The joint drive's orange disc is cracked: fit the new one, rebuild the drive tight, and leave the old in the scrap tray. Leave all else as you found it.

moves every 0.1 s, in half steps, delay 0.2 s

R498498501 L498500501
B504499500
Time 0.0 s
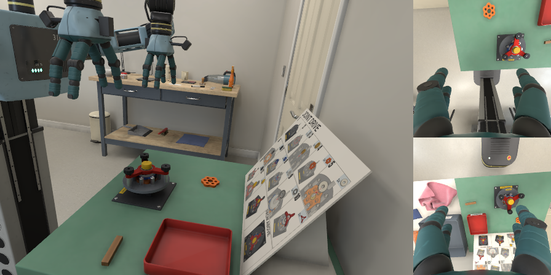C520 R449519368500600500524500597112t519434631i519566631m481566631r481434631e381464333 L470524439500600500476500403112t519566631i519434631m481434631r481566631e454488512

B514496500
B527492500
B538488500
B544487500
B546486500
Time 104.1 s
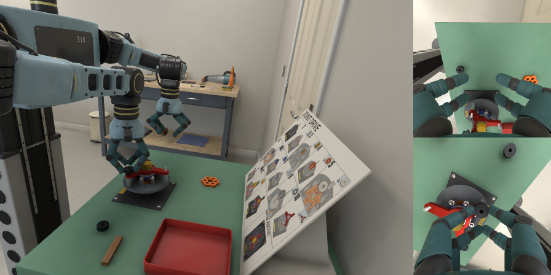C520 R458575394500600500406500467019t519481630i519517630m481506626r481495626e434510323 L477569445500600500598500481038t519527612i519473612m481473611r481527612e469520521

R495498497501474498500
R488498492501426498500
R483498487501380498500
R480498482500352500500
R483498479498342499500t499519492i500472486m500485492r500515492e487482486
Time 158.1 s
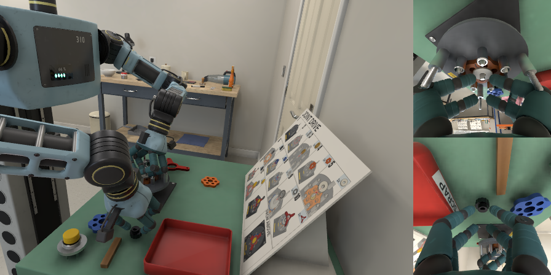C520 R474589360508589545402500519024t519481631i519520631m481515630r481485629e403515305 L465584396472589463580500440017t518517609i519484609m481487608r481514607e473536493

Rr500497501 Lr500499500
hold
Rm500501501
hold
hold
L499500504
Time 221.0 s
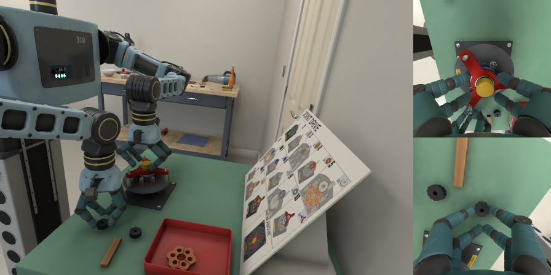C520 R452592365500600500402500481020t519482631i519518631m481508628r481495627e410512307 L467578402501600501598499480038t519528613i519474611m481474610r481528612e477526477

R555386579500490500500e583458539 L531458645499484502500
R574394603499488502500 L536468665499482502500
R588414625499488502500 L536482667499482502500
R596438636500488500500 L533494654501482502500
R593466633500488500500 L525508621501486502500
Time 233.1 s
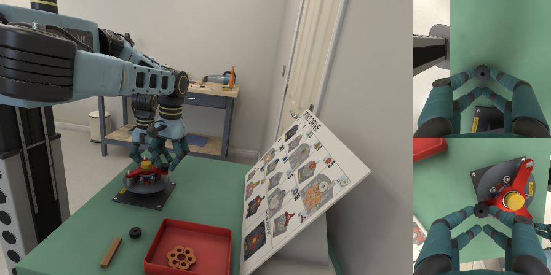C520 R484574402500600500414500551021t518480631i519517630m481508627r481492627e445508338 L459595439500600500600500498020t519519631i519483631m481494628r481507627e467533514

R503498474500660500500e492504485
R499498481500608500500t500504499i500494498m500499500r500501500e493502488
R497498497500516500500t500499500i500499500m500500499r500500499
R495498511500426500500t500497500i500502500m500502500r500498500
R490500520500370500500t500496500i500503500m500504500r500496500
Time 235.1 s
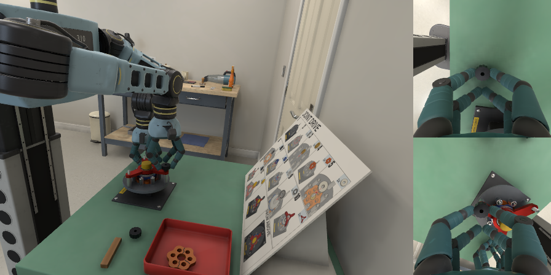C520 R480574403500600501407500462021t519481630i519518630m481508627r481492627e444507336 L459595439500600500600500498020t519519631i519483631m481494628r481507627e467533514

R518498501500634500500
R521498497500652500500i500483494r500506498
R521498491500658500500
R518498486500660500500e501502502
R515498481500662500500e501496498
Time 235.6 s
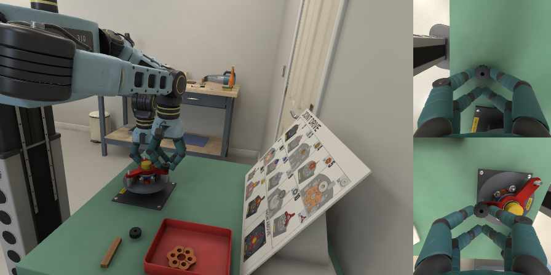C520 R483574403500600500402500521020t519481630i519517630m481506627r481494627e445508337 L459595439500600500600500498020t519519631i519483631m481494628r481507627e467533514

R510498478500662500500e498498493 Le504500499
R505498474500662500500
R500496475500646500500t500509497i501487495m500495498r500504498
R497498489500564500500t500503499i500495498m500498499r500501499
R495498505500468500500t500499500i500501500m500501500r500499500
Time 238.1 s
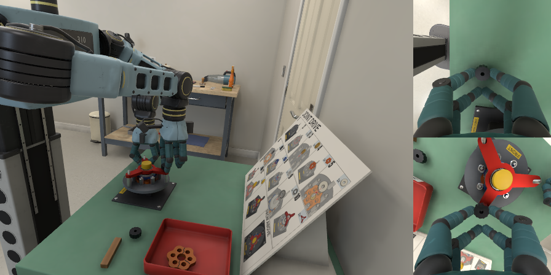C520 R486574400500600500474500596020t518481630i519517630m481506627r481494627e444508336 L459595439500600500600500498020t519519631i519483631m481494628r481507627e468533514

R493498517500392500500t500496500i500503500m500503500r500497500
R490498522500356500500t500496500i500503500m500503500r500496500
R486498521501344498500m500503500
R480498520500340500500t500499500m500508502r500492502 Lt500491498r500497499
R477500515500338500500t500501501i500502500m500510503r500490503
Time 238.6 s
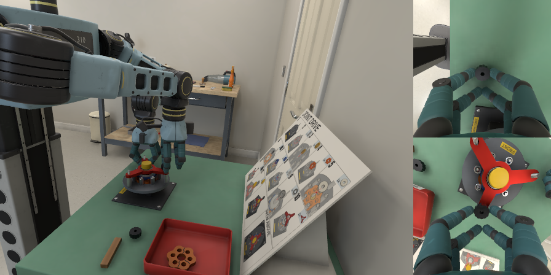C520 R486574400500600500464500593026t518478630i519520631m481508627r481491627e444508337 L458595439500600500600500498020t519519631i519483631m481494628r481507627e468533514

R475500510500338500500t500503501i500496501m500507504r500494504
R474500503500340500500t500503501e498488493
R473498499500348500500t500505500i500496500
R480498499500388500500t500502499i500498499m500498499r500501499
Rt500505498i500492497m500492497r500507497
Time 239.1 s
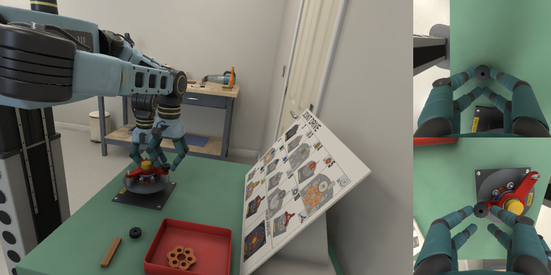C520 R482574403500600500401500511025t518478631i519519631m481518631r481483631e445508337 L458595439500600500600500498020t519519631i519483631m481494628r481507628e468533514

R492498500500474500500t500509496i500485494m500486494r500514494
R496498499t500511496i500483493m500485494r500515494
Rt500512496i500483493m500488495r500512495
R498498499
Rm500494498r500506498
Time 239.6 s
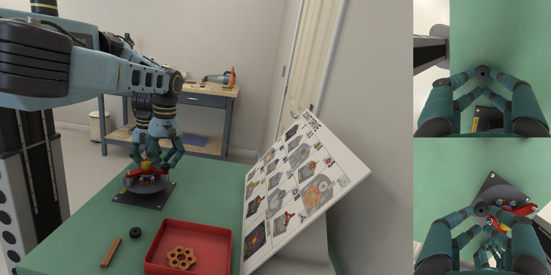C520 R480574403500600500407500463020t519481630i519517630m481507627r481493627e444506336 L459595439500600500600500498020t519519631i519483631m481494628r481507628e468533514

R502498501500526500500
R510498503500572500500
R516498500500616500500
R521498497500644500500
R521498493500656500500
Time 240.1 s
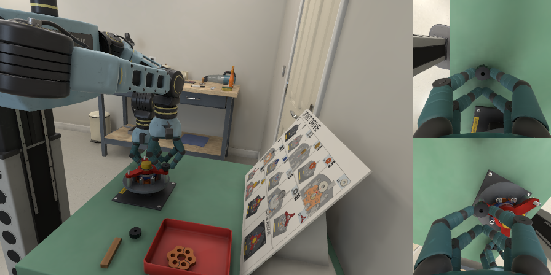C520 R481574403500600500402500481020t518481630i519517630m481506627r481494627e444507336 L458595439500600500600500498020t519519631i519483631m481494628r481507628e468533514

R520498489500660500500
R517498484500662500500
R512498478500660500500
R507498475498660499500e493498488
R503498474498660499500e492498485
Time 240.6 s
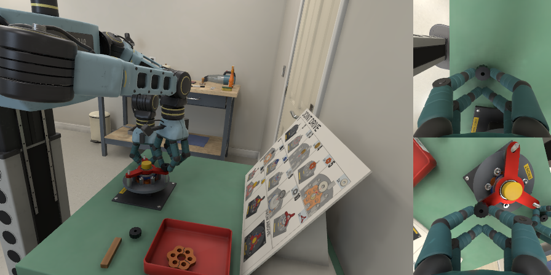C520 R486574402500600500435500576020t518481630i519517630m481506627r481494627e445508337 L459595439500600500600500498020t519519631i519483631m481494628r481507628e468533514

Rt500506498i500491497m500497498r500503498e494498490
R495498497500516500500t500499500i500499500m500501500r500501500
R493498511500426500500t500498500i500502500m500502500r500498500
R490498520500368500500t500495500i500504500m500504500r500496500
R486500521500348500500m500503500r500496500
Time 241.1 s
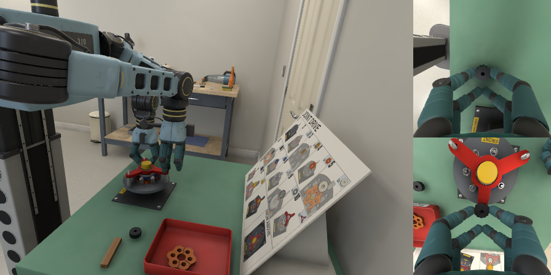C520 R487574398500600500500500600022t518480630i519519631m481507627r481493627e444508336 L459595439500600500600500498020t519519631i519483631m481494628r481507628e468533514

R484500521500342500500
R479500517500340500500t500501500m500509502r500491502
R476498512500340500500t500501501i500501500m500510503r500490503
R473498507500340500500t500503501i500495500m500506503r500494503e499490498
R473498501500340500500t500504500i500495500
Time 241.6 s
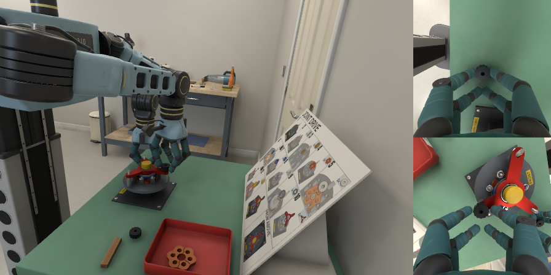C520 R484574402500600500415500552029t518477630i519522631m481513628r481487628e445508337 L459595439500600500600500498020t519519631i519483631m481494628r481507628e468533514

Rt500505500
R496500501500484500500t500502499i500499499m500499500r500501500
R510500501500574500500t500505498i500493497m500493497r500507497
R519500499500630500500t500509497i500486495m500486495r500514495
R520498495500652500500t500511496i500484494m500485494r500515494
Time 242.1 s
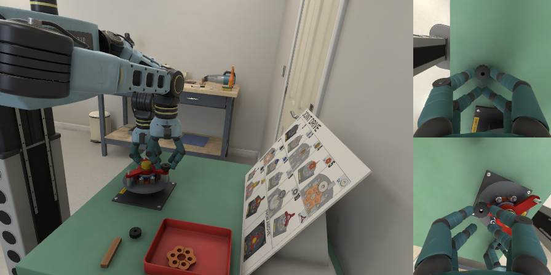C520 R481574403500600500401500484023t518479631i519519631m481517631r481483631e444507337 L458595439500600500600500498020t519519631i519483631m481494628r481507628e468533514

R520498489501658498500t501511496i500484494m500488495r500512495
R517498484501660498500t501512497i500483494e499502498
R514498479500660500500m500494498r500506498e497500495
R509498475500662500500e498498493
R503500474500662500500
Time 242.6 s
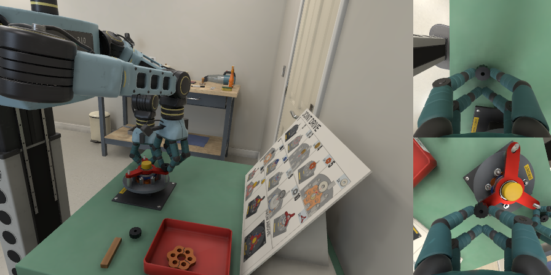C520 R486574401500600500443500582020t519481631i519517630m481506627r481494626e445508337 L459595439500600500600500498020t519519631i519483631m481494628r481507628e468533514

R499500481500608500500t500506498i500491497m500497499r500503499
R497498497500516500500t500499500i500499500m500500499r500500499
R493498511500426500500t500497500i500502500m500502500r500498500
R490500520500370500500t500495500i500503500m500504500r500496500
R486500521500348500500i500503499
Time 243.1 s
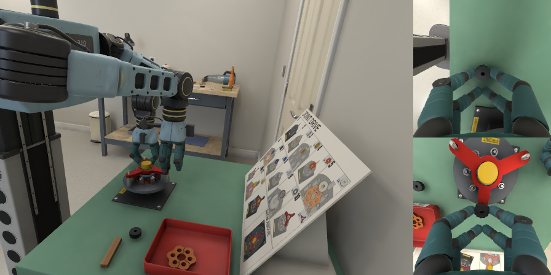C520 R487574398500600500500500600022t519481631i519519631m481507627r481493627e444508336 L459595439500600500600500498020t519519631i519483631m481494628r481507628e468534514

R484500521500340500500t500498500
R481500518500340500500t500501500i500502500m500508502r500492502
R476498512500340500500t500501500m500510503r500490503
R473498507500340500500t500504501i500497501m500506504r500494504e499490498
R472498503501340498500t500504500
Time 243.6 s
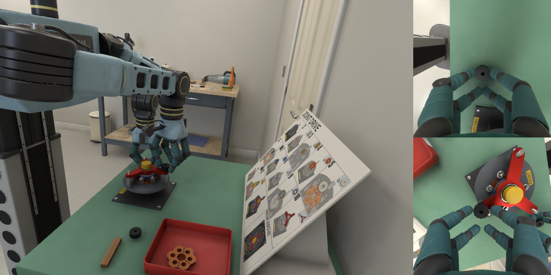C520 R484575402500600500415500552029t519477631i519522630m481513628r481487628e445508337 L459595439500600500600500498020t519519631i519483631m481494628r481507628e468534514

R478498498501366498500t499500500i500496500
R484500498500412500500t500502499i500497499m500498499r500502499
Rt500506498i500492497m500492497r500508497
Rt500511496i500486494m500486494r500514494
R496498501500496500500t500512496i500484494m500486494r500514494
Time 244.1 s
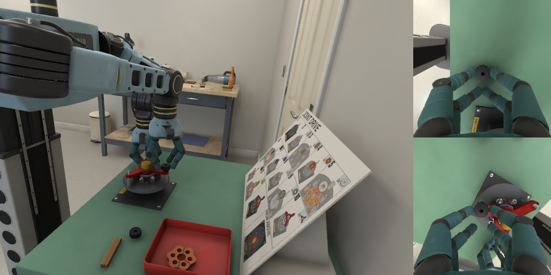C520 R480574403500600500406500466024t518479631i519519631m481517631r481483631e444507336 L458595439500600500600500498020t519519631i519483631m481494628r481507628e468533514

Rt500512496i500483494m500488495r500512495
R496498499m500493497r500507497
R498498499500508500500r500506498
R506498502500548500500i500484494
R514498502500596500500
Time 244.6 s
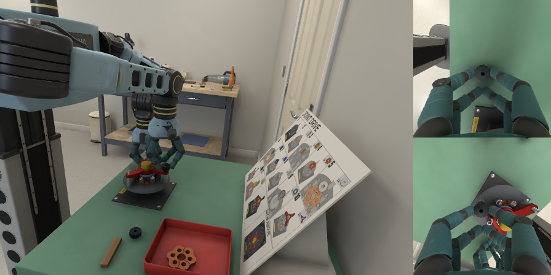C520 R480575403500600500407500462020t518481630i519517630m481506627r481494627e444507336 L459595439500600500600500498020t519519631i519483631m481494628r481507628e468533514

R518498501500634500500
R522498496500652500500
R521498491500658500500
R518498486500660500500
R513498481499662498500e499500498
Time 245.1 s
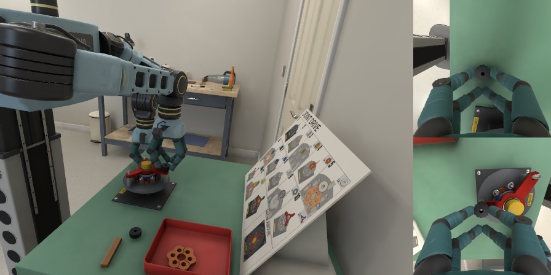C520 R483575403500600500405500531020t518481630i519517630m481506627r481494627e445508337 L459595439500600500600500498020t519519631i519483631m481494628r481507628e468533514

R510498478498662499500e496498493
R505498474498662499500e493500488
R500498475500644500500t500509497i500488495m500495498r500504498e492500485
R497498489500564500500t500503499i500496498m500498499r500501499
R495498505500468500500t500499500i500501500m500501500r500499500
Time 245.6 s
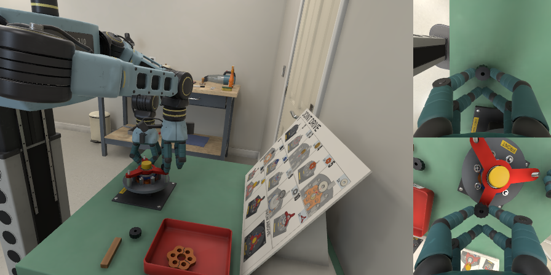C520 R487575399500600500494500600020t518481630i519517631m481506627r481494627e444508336 L459595439500600500600500498020t519519631i519483631m481494628r481507628e468533514

R491498516500392500500t500496500i500503500m500503500r500497500
R488498522500356500500t500496500i500503500m500504500r500496500
R486498521500344500500r500497500
R483500518500340500500t500499500m500508501r500492501
R477500515500340500500m500510503r500490503
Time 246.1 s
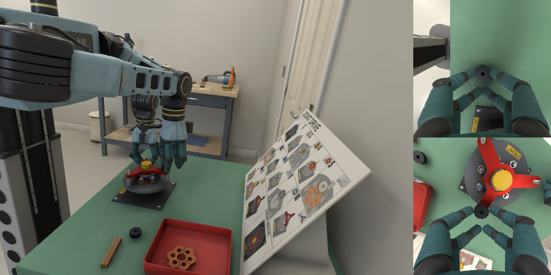C520 R486574400500600500454500589027t518478630i519521631m481509627r481491627e444508337 L458595439500600500600500498020t519519631i519483631m481494628r481507628e468533514

R475500510500338500500t501503501i500496501m500506504r500494504
R474498505500340500500r500497503
R475498500500356500500t500504501
R488498499500436500500t500501499i500498499m500499499r500501499e499496498
R502500501500530500500t500505498i500492497m500492497r500508497e501498502
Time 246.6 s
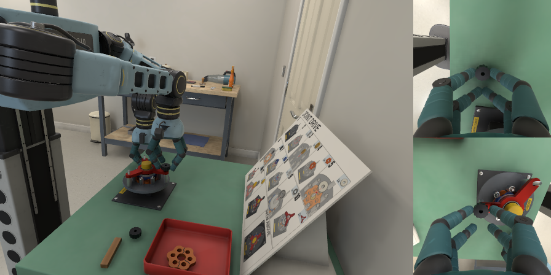C520 R482574403500600500400500500024t519479631i519519631m481518631r481483631e445508337 L458595439500600500600500498020t519519631i519483631m481494628r481507628e468533514

R515500500500608500500t500510496i500485494m500486494r500515494
R521500497500644500500t500511496i500484493m500485494r500515494
R521498493501656498500t500512496i500484493m500488495r500512495
R520498487501660498500i500484493
R515498481501660498500m500494498e497502495
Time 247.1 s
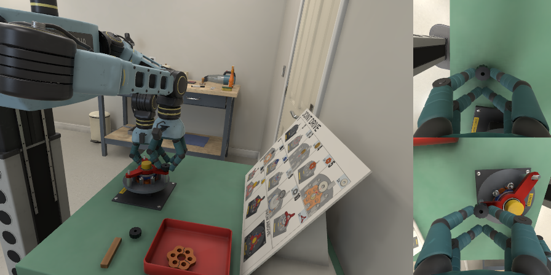C520 R483575403500600500405500531020t519481630i519517630m481507627r481494627e445507337 L459595439500600500600500498020t519519631i519483631m481494628r481507628e468533514

R512498478500662500500i500484494e494498490
R507498475500662500500
R502498476500646500500t500508497i500487495m500495498r500505498
R499498489500564500500t500503499i500495498m500498499r500502499
R495498503500468500500t500499500i500501500m500501500r500499500
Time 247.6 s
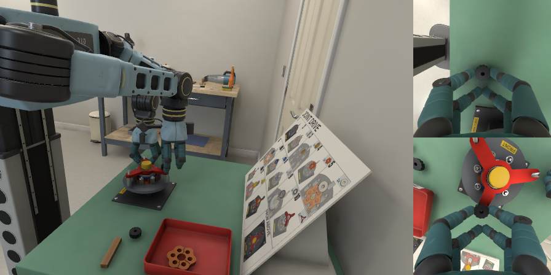C520 R487575399500600500484500599020t518481630i519517631m481506627r481494627e444508336 L459595439500600500600500498020t519519631i519483631m481494628r481507628e468533514

R493498517500392500500t500496500i500503500m500503500r500497500
R490498522500356500500t500496500i500503500m500504500r500497500
R486498523500344500500
R480498520500340500500t500499501m500508502r500492502
R477500515500338500500t500501501i500501500m500510503r500490503
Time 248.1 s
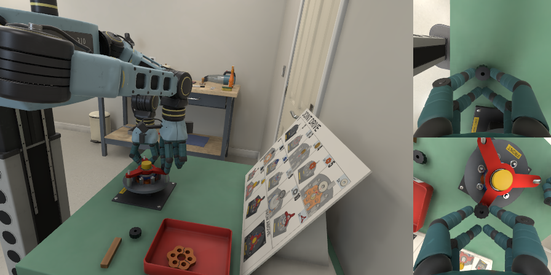C520 R486574400500600500454500589027t518477630i519521631m481509627r481491627e444508337 L458595439500600500600500498020t519519631i519483631m481494628r481507628e468533514

R475500510500338500500t500503501i500496501m500506504r500493504
R474500503500340500500t500505500i500496500
R473498499500348500500t500503500i500499500m500502501r500497501e496488491
R480498499500388500500t500503499i500496499m500497499r500503499
Rt500507497i500490496m500490496r500510496
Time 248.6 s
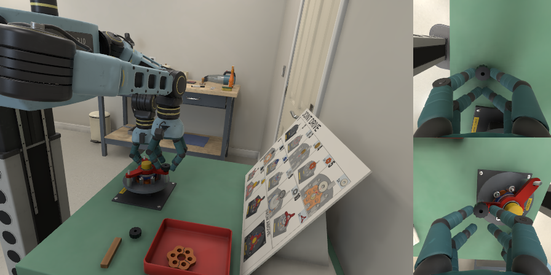C520 R482575403500600500400500500023t518479631i519519631m481517631r481483631e445508337 L459595439500600500600500498020t519519631i519483631m481494628r481507628e468533514

R494498500500474500500t500511495i500483493m500483493r500517493
Rm500486494r500514494
R496498499t500508498i500489496m500495498r500505498
Rt500504500i500493498m500503502r500497502
hold
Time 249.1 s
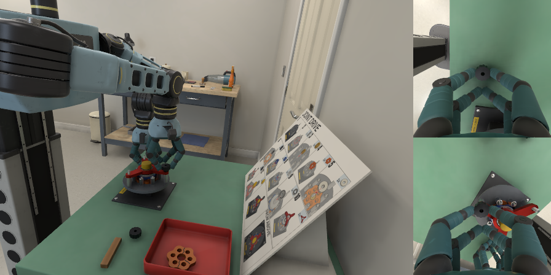C520 R480575403500600500407500462020t519481630i519517630m481506627r481494626e444506336 L459595439500600500600500498020t519519631i519483631m481494628r481507628e468534514

R502498501500526500500t500505499
R510498503500572500500i500494498
R516498502500618500500
R521498499500646500500
R522498494500656500500t500507497i500491497m500499499r500501499
R520498487500660500500t500508498i500490497m500497499r500503499
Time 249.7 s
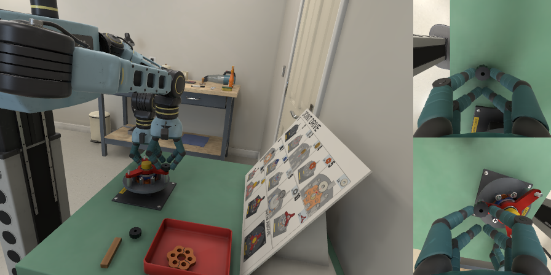C520 R482575403500600500400500500022t519480631i519518631m481509628r481491628e445507337 L459595439500600500600500498020t519519631i519483631m481494628r481507628e468534514

R517498484498660499500t500509497i500488496m500495498r500505498
R512498478498662499500t500510497i500486495m500494498r500506498
R508498477498662499500t500511496i500484494m500494497r500506497e494500490
R503498474501662498500t500512496m500494497r500506497e492496485
R499498481501608498500t500506498i500492497m500497498r500503498
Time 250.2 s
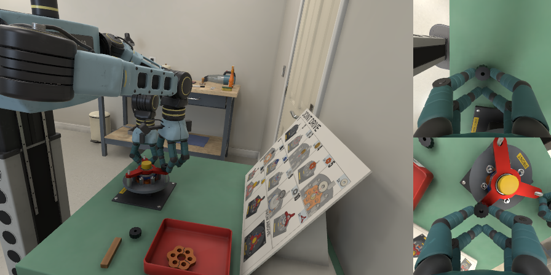C520 R486575401500600500453500588021t518481631i519517631m481506628r481493627e445508337 L459595439500600500600500498020t519519631i519483631m481494628r481507628e468534514

R497498497500514500500t500499500i500500499m500501500r500499500
R493498511500426500500t500497500i500502500m500503500r500497500
R490498520500370500500t500495500i500503500m500505501r500495501
R488498522500348500500i500503500
R484500521500340500500t500499500
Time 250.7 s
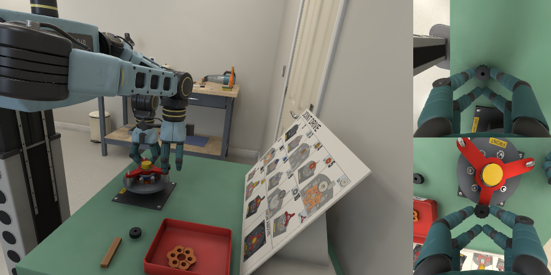C520 R486575399500600500484500599024t518479631i519520631m481508627r481492627e444507336 L458595439500600500600500498020t519519631i519483631m481494628r481507628e468534514

R479500517500340500500m500509502r500492502
R476500512500338500500m500510502r500490502
R473498507500340500500t501504501i500496501m500505503r500495503
R473498501500340500500
Rt500499500i500496500
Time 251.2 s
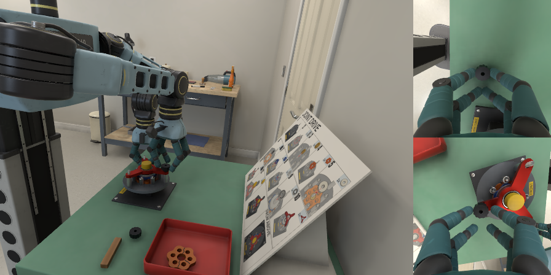C520 R483575403500600500405500532029t518477631i519522631m481517630r481483629e445507337 L459595439500600500600500498020t519519631i519483631m481494628r481507628e468534514

R496500501500484500500t500502499i500498499m500498499r500502499
R510500501500574500500t500506498i500493497m500493497r500507497e504498507
R519500499500630500500t500511496i500487494m500486494r500513494e504498507
R522498494500652500500t500511496i500485494m500486494r500514494
R520498489500660500500t500512496i500484494m500488495r500512496
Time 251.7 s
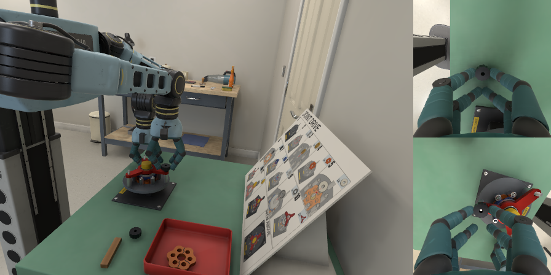C520 R482575403500600500400500501022t519480631i519518630m481514630r481486629e445507337 L458595439500600500600500498020t519519631i519483631m481494628r481507628e468534514

R517498484500660500500i500484494r500507498
R513498481500662500500m500494498
R508498477500660500500
R503498474498662499500
R499498481498608499500t500506499i500492498m500497499r500503499
